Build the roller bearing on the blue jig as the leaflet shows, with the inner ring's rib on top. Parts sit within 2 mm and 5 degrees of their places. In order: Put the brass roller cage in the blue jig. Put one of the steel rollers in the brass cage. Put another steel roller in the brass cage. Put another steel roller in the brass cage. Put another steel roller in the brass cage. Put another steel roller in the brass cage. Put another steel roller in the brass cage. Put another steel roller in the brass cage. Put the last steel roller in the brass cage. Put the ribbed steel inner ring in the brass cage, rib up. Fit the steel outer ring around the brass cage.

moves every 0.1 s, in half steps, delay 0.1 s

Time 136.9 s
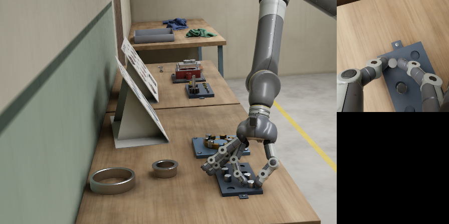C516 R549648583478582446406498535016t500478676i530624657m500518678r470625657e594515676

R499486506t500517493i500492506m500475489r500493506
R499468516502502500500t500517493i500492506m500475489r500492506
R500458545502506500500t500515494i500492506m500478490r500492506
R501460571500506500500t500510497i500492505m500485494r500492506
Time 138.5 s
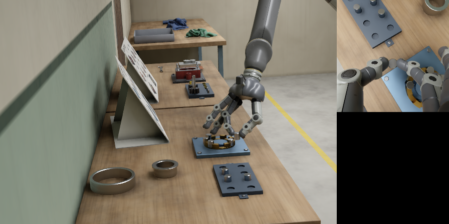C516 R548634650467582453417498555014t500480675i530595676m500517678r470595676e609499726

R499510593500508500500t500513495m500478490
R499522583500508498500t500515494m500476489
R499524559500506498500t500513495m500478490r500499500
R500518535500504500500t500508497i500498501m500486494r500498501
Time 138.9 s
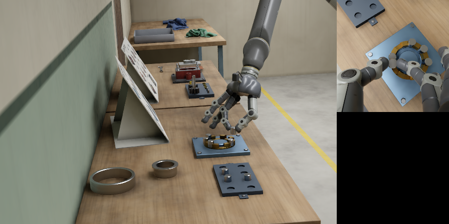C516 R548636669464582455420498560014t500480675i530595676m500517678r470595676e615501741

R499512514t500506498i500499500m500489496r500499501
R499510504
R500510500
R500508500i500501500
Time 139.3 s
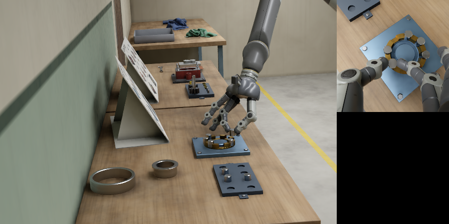C516 R548639672464582456421498561015t500480675i530593676m500518678r470594677e615503745

hold
hold
R502500500
hold
hold
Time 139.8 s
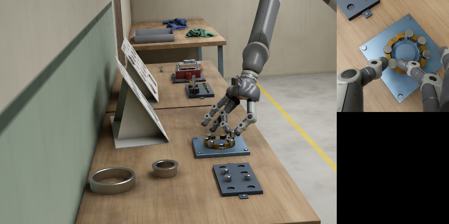C516 R548640672464582456421498561015t500480675i530595676m500518678r470594677e614504745

R500502500
R502506500502500502500
R502508498
R502510498502500500500
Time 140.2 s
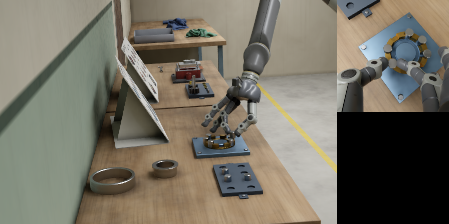C516 R548641672463582456421497561015t500480675i530595676m500518678r470594677e614504745

R500510500
R500510500
R500510500
R500508500t500505499m500491497r500501499
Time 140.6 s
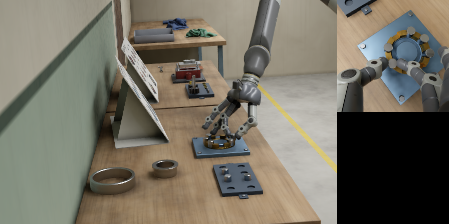C516 R548643672463582457421496561015t500480675i530595676m500518678r470594677e612506745

R500506500t500502499m500497499r500501500
R500504500t500499500m500501500r500500501
Rt500498500m500502500r500499500
Rt500497500m500503500
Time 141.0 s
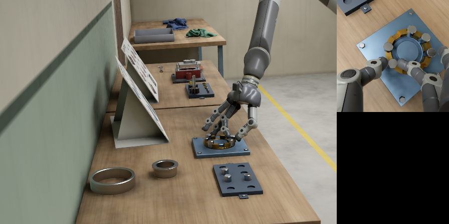C516 R548645672463582457421496561018t500478676i530595676m500519678r470595677e611507745

Rt500496500m500504500
Rm500503500r500501500
Ri500512494m500503500r500513494
Ri500517491r500520489
Ri500517490r500522486
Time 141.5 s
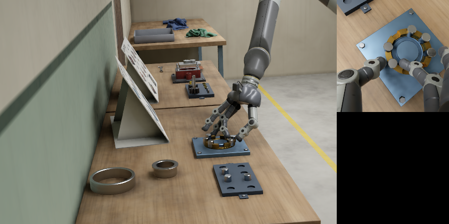C516 R548645672463582457421496561025t500474676i530597675m500523678r470597676e611507745

R502498498i500515489r500516489
Ri500513490r500512491
R500500500i500510492r500507494
Ri500506495r500504496
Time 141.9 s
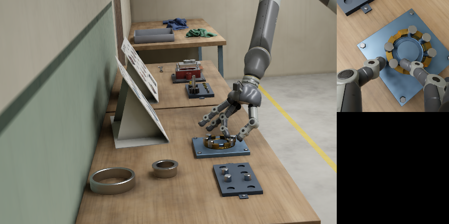C516 R548644672463582457421496561027t500474676i530618662m500524678r470620661e611507745

hold
R499488496
R496468489i500501499
R491450474498502502500
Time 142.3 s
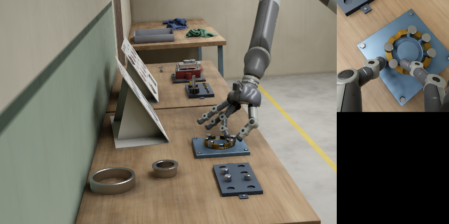C516 R548644672463582457421496561027t500474676i530624657m500524678r470624657e611506744

R485436452495504503500
R474438430493504505500
R470456413493506505500
R467476404493506505500
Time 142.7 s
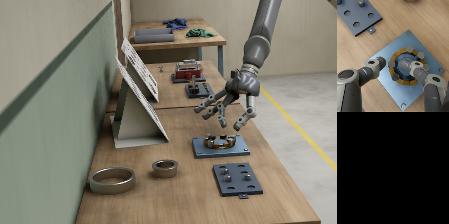C516 R545631662460580455422496563027t500474676i530625657m500524678r470624657e615498737

R466492400493506507500
R470498401490508508500
R476500398490508508500e458518433
R485502395492508509500e463516426
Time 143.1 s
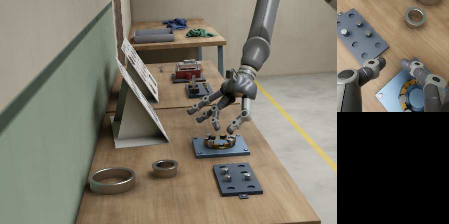C516 R537628640454575453426497567027t500474676i530625657m500524678r470624657e606500723

R494502393492508509500e467518427
R499504396493508507500
R503510397493508507500
R504528401492506509500
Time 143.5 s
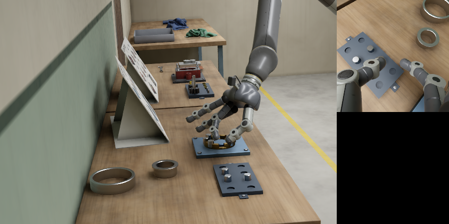C516 R535628617448570451430498571027t500474676i530625657m500524678r470624657e599504707

R505548409494506509500
R502558433495506505500
R503554460
R501538482
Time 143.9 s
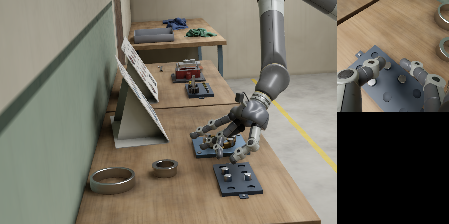C516 R536637597443565450433498575027t500474676i530625657m500524678r470624657e590515692

R501516496500500502500
hold
hold
R500500500
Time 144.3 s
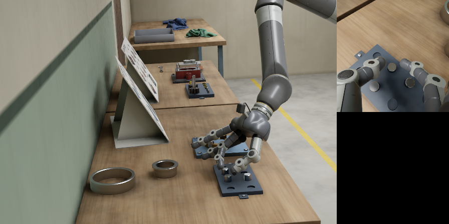C516 R536642595442565450434498575027t500474676i530625657m500524678r470624657e588520690

R500510500
R500524500
R502530500
R500524500
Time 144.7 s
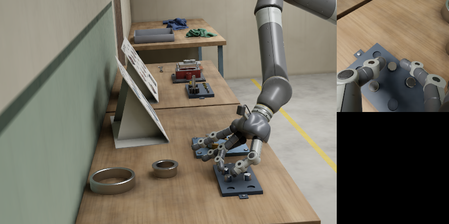C516 R536644595442565450434498575027t500474676i530625657m500524678r470624657e586523690

R500516502t500505500m500495500
R500508502
R500504500t500505500m500495500
R500502500t500505500m500494500
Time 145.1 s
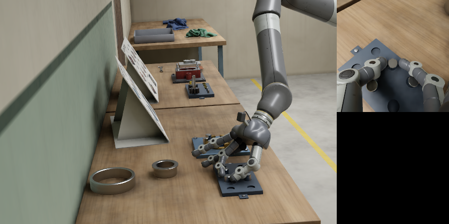C516 R536648595442565450434498575021t500477676i530625657m500521678r470624657e585526690

Rt500502500m500498500
Rt500505498i500498502m500490496r500498502
Rt500512495i500493506m500481491r500495504
R499492504i500493506m500480491r500492506
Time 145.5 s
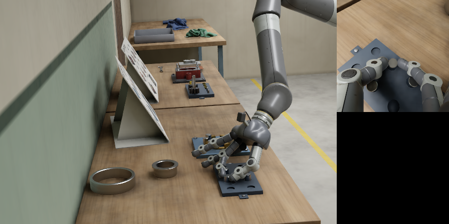C516 R536648595442565450434498575016t500479676i530624657m500519678r470624657e585526690

R499474508500502500500t500514494i500492506m500479491r500492506
R497460526500506502500t500509497i500492506m500487495r500492506
R491458557500510502500t500506498i500492506m500490497r500492505
R487466581500512500500i500492505r500492505
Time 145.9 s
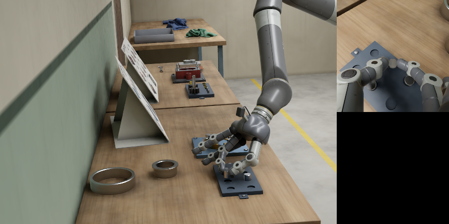C516 R535644598441564451435498576014t500480675i530615665m500517678r470615664e587522692

R485476593500514500500t500508497i500492505m500487495r500492505
R486484595500516500500t500510496i500492505m500484493r500494504
R486490595500518500500t500512495i500492505m500481492r500494504
R488492597500518500500t500510496i500492504m500484494r500493504
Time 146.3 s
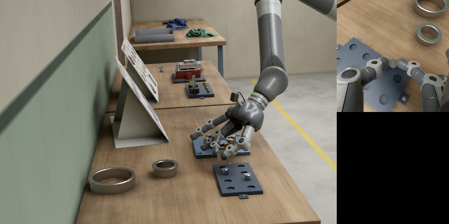C516 R532638617436564458444498583015t500480676i530605671m500518678r470605670e591514703

R492492598500516500500t500508497m500487495r500493504
R498490599500516500500t500506498i500496502m500490496r500493504
R502490598500516500500i500496501
R508492597500516500500t500507497i500497501m500488495
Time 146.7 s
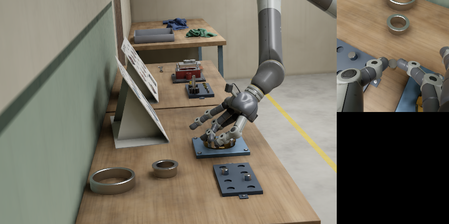C516 R530636639431564466455498589015t500480675i530597675m500518678r470597675e595510715

R512492598500518500500m500489496
R516492597502518500500
R517494595502516500500t500509497m500487495
R517504593500516500500t500510496m500484494e525496550
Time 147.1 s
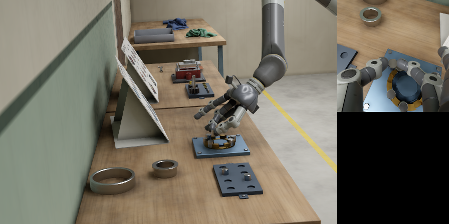C516 R533634661427564475466498594015t500480675i530594676m500518678r470595677e602505725

R516518588500516500500t500509497m500487495r500499500e515510552
R513524570500512500500t500507498m500490497e505516540
R508520542500508500500e497514526
R504514521
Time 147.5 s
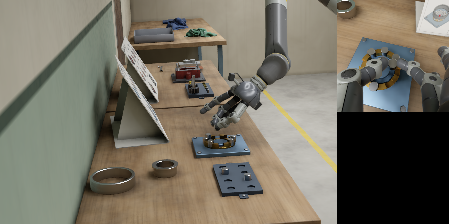C516 R536637679425564483477498597015t500480675i530594676m500518678r470594677e606506735

R502512511m500489496
R499510504
R500508500
R500506498
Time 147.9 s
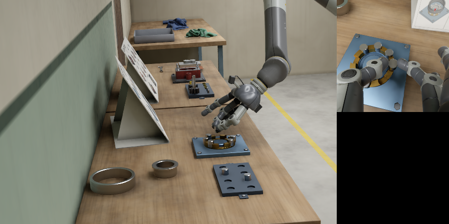C516 R537640683425564484478498598015t500480675i530594676m500518678r470594677e605508737

hold
hold
hold
R500500500502500500500
R500504500502500498500
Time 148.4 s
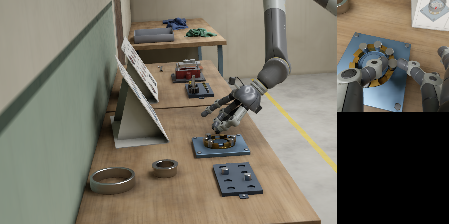C516 R537641682425564485478498598015t500480675i530594676m500518678r470594677e604509738

R498506498502500498500
R498508500
R500510500
R502512500
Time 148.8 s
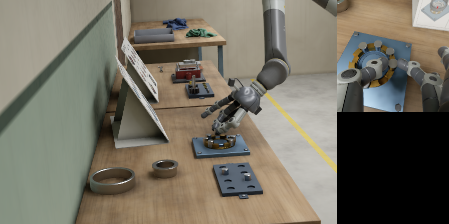C516 R537642682425565485478497598015t500480675i530594676m500518678r470594677e603510736

R502510500
R500508500
R500506500t500503499m500495498
R500506500t500501500m500499500
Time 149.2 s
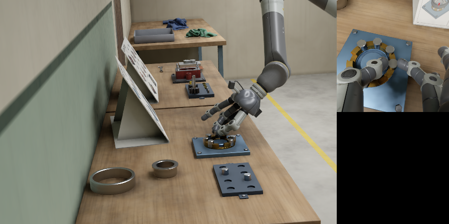C516 R537644682425565486478497598015t500480675i530594676m500518678r470594677e601512737

Rt500498500m500501500
Rt500497500m500503500
Rt500496500m500504500
hold
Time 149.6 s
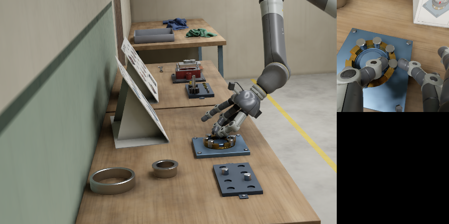C516 R537645682425565486478497598019t500478676i530594676m500520678r470594677e601513737

Ri500513494m500503500r500513494
R500490498t500498500i500517491r500520489
R501470494i500517490r500519489
R501444486500500498500i500516489r500515489
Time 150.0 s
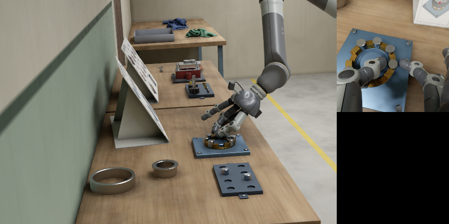C516 R537644682425565486478497598026t500475676i530605671m500524678r470605671e601512737

R500420476501498496500i500514490r500512491
R498408465501496496500i500509492r500509493
R498408457501496496500i500504496
R498416445501496494500i500504497
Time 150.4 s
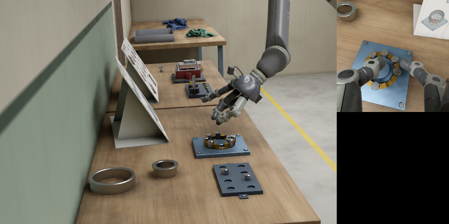C516 R537628677427566485477497597027t500474676i530622659m500524678r470623659e613496728

R497430428503494493500i500503497r500501499
R496450414503492493500i500504496
R496470404502492490500
R496486400502490490500
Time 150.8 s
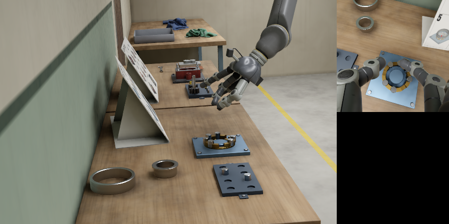C516 R536613662431570483473497596027t500474676i530623658m500524678r470623658e625483712

R497494398502490490500
R497500398502492490500
R497502398504492491500e488510435
R498510400504490491500e478518441
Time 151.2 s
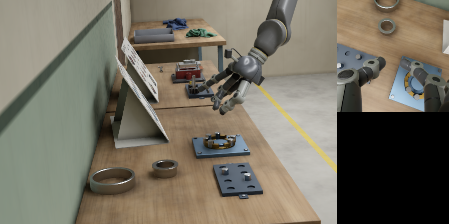C516 R536612639437575479466498594027t500474676i530625657m500524678r470623658e624483697

R498526404503492493500e465528447
R497548416503492493500
R499570431503494494500
R497584449501496496500
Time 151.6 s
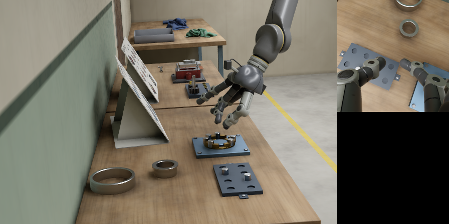C516 R535618618444580478460497592027t500474676i530625657m500524678r470623658e617489684

R498590459501496496500
R500580469r500502498
R499562482
R501538492498498500500
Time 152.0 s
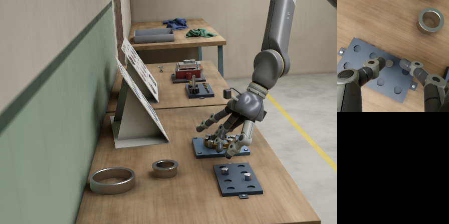C516 R535636608447582478458497591027t500474676i530625657m500524678r470623658e604502677

R500514500
R500502502
hold
R500500500
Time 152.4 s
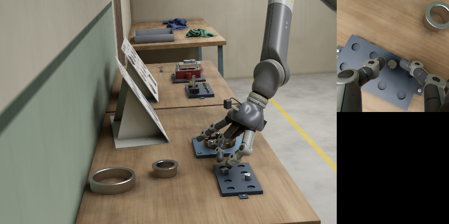C516 R535641607448582477457498590027t500474676i530625657m500524678r470623659e601506676

R500508500
R500522502
R500530502
R500526500
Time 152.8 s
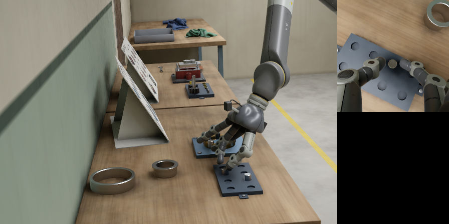C516 R535644607448582477457498590027t500474676i530625657m500524678r470623659e599508676

R500516500t500505500m500495500r500502498
R500508500e491510504
Rt500505500m500495500e493506505
R500502502t500505500m500494500
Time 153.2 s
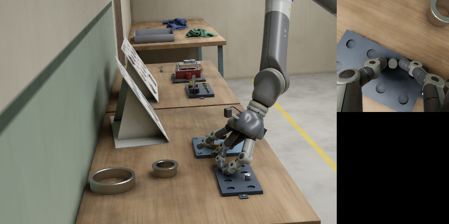C516 R535648607448582477457498590021t500477676i530625657m500521678r470622659e596511676

Rt500505500
Rt500506498i500498502m500491497r500501499
Rt500512495i500493506m500482492r500498502
R499494504502502500500t500517492i500493506m500474487r500494505
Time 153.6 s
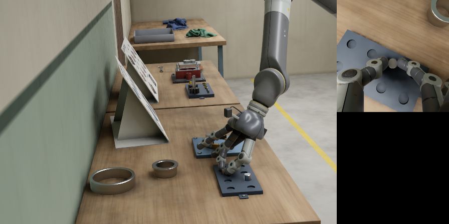C516 R535648607448582476457498590015t500479676i530624658m500518679r470621660e596511676

R500476508t500516493i500492506r500492506
R501464527500510500500t500515494i500492506m500477490r500492506
R503464558500522500500t500509497i500492506m500484494r500494504
R506470578500528500500t500508497i500492505m500486495r500498501
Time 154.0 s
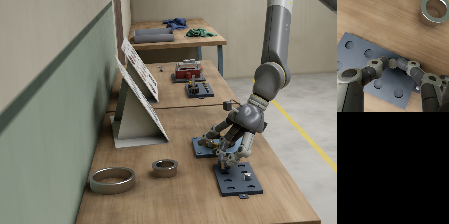C516 R535643612446582480462498593014t500480675i530614666m500517678r470609669e599507677

R507476585500530500500t500510496i500492505m500483493
R504478588500532500500t500512496i500492505m500481492r500503498
R503480590502534500500t500514495i500492505m500478491e523472521
R505484591502534498500t500516494i500492504m500476489r500504497
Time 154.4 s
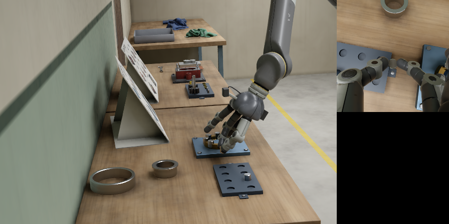C516 R536637631443582492485499599014t500480676i530604672m500517678r470604673e605499682

R506486589500534498500t500517493m500473487
R504494586502532500500i500496502
R503508582502530500500i500497501
R502516565502526500500
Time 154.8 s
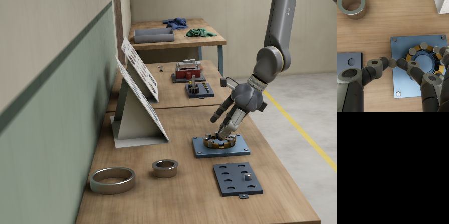C516 R537635650443582507509498600014t500481676i530597675m500517678r470602674e609495686

R500514543502516500500
R502512521500508500500
R500510508t500512496i500499501m500480492
R500510502t500507497m500487495r500505497
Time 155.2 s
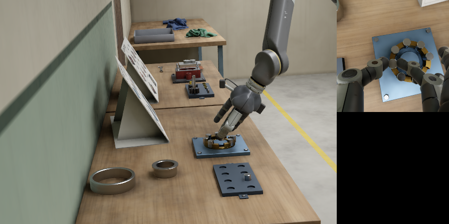C516 R538638659444582513520499598014t500480676i530595676m500517678r470602674e608495687

R500508500
R500506500r500505497
Rr500504497
hold
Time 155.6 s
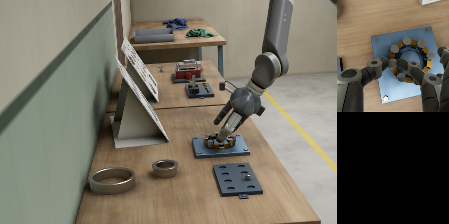C516 R537640659444582513520498598015t500480676i530594677m500517678r470605672e607497686

hold
hold
R500502500502500498500
R500504500
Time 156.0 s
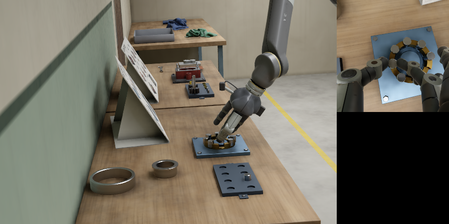C516 R537640659444582513520498598015t500480676i530594677m500517678r470602674e607497686

R500508498502500498500
R500510500
R502510500
R502510500
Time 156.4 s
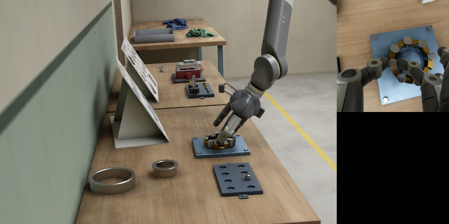C516 R537642659445582514520496598015t500480676i530594677m500517678r470602674e606498685

R500510500
R500508500t500506498m500490496r500505497
R500504500t500502499m500497499r500502499
R502504500t500499500m500501500r500499500
